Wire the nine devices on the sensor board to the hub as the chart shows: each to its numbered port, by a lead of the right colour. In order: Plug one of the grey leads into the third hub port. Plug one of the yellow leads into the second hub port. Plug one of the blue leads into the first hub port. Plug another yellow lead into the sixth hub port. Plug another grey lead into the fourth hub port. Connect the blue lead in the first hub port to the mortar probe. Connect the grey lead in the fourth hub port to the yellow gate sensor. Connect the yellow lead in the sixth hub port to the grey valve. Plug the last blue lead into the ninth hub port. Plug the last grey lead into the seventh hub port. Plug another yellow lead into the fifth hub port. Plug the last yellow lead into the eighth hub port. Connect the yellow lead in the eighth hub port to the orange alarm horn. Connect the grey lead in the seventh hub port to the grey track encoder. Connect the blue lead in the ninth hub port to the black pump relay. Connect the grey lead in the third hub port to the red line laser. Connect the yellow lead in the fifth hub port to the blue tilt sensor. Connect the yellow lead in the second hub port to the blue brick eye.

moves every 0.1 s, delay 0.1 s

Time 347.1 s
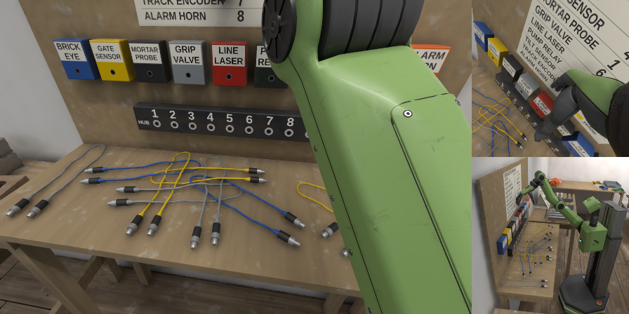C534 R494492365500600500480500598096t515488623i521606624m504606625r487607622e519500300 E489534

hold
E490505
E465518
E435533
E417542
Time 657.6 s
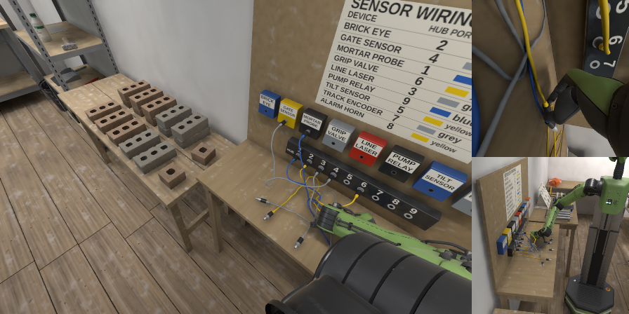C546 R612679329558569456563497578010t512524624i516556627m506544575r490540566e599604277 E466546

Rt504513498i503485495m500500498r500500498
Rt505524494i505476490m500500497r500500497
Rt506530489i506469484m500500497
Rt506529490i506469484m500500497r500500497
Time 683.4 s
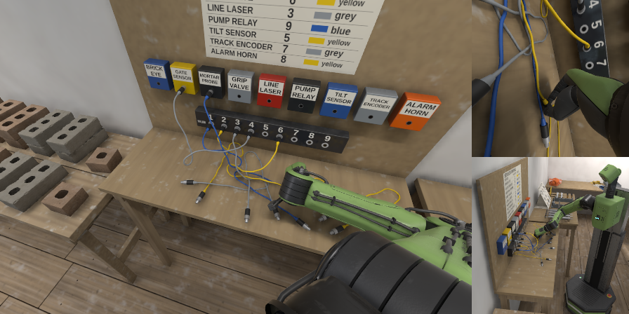C546 R556643358557581513483496598002t514534624i516558626m507544569r490540561e597599290 E466546

R499487499502501498500t503516495i503483493m500500497
R499487500t502514496i502485494m500500497r500501497
R500490500501500499500t503514496m500500497
Rm500500497r500501498
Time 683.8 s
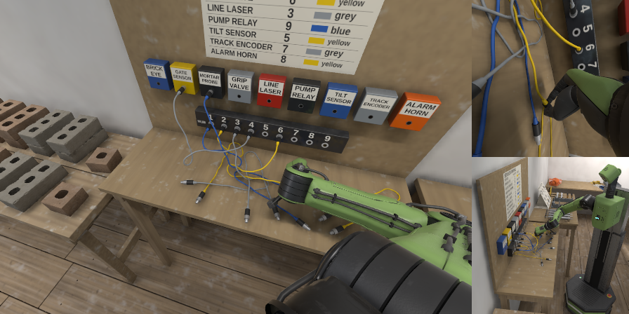C546 R556638357559580514484494599003t514533625i516558626m507544565r490541557e597596292 E466546

R500498500i502485495m500501498
R500499500500500500500
hold
hold
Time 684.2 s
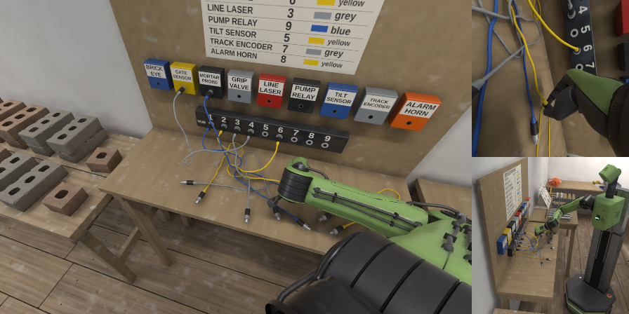C546 R556637357559579514484494599004t514532625i516558626m507545563r490542556e597596292 E466546

hold
hold
hold
hold
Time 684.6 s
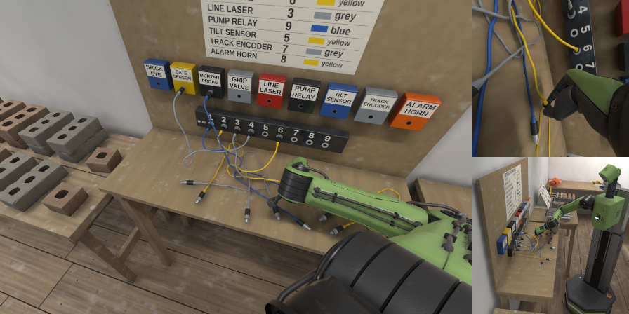C546 R556637357559579514484494599004t514532625i516558626m507545563r490542556e597596292 E466546

R492493502502497502500
R483485505505493504500t503518494i502483493r500501500
R475477508507490505500t504519493i503482493
R470472509508488506500
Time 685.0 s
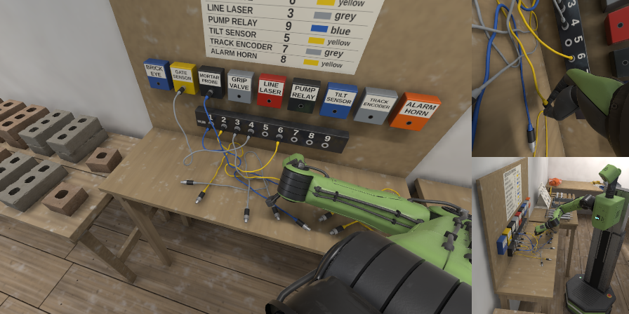C546 R551633359555581522478489597004t514532625i516557626m507545563r490543556e598595294 E466546

R468470511509486507500
R468470512510485508500t503519494
R468470513510485508500t504522492i502478491
R468470514510486508500t504521493i502480492m500500499r500500499
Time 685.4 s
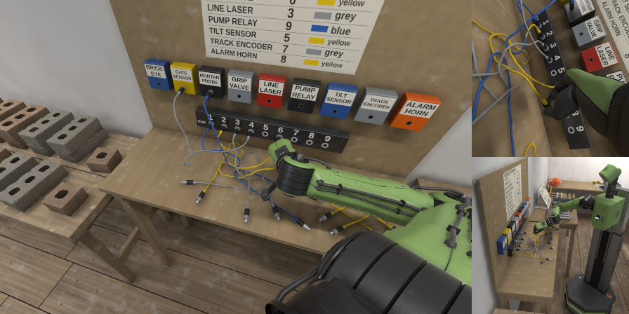C546 R536620365539581543460473587003t514533624i518558626m507545563r490543556e598590298 E466546

R468471515509486508500i502480492
R469471516509485508500t504524491i502477490
R471472517509485508500t506527489i500473486
R471472518509485508500t507530487i504470485
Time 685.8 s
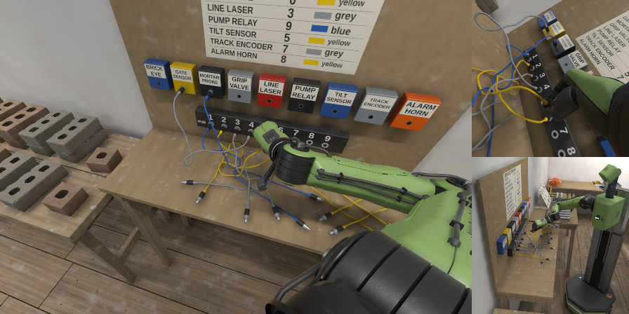C546 R522607372518577561447456572003t513534624i517558626m507545562r490543555e598585303 E466546

R472472517509484508500t508533484i505467482m500500501
R473472517508484508500t509537482i506465480
R474474516508484509500
R476476515508485509500t509536482
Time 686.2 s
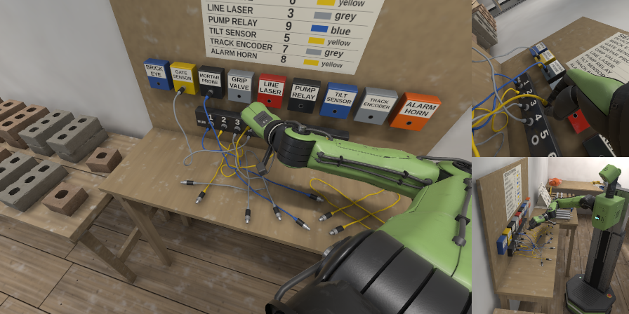C546 R510595379494570571438441552002t513534624i517557626m507545563r490543555e598578307 E466546

R480478513507485508500
R483480511507485508500
R486484509506486507500e497504502
R491489508505489506500
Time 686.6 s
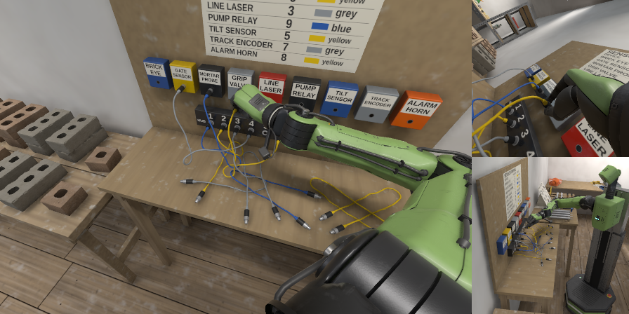C546 R500584385470560574437430532002t513534624i516557626m507545563r490543555e597576309 E466546

R497497511503494505500
R502506513502498504500
R503505509
hold
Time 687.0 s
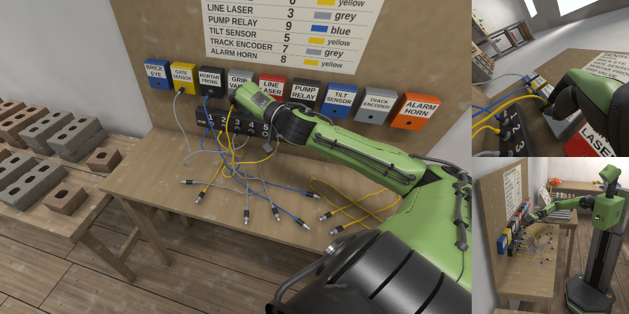C546 R499585389460555574439424524002t513534624i516557626m507545563r490543555e595583308 E466546

R500500500t509534484i506468483
Rt508526489i504475489m500500499r500501500
Rt507518494i502483494
hold
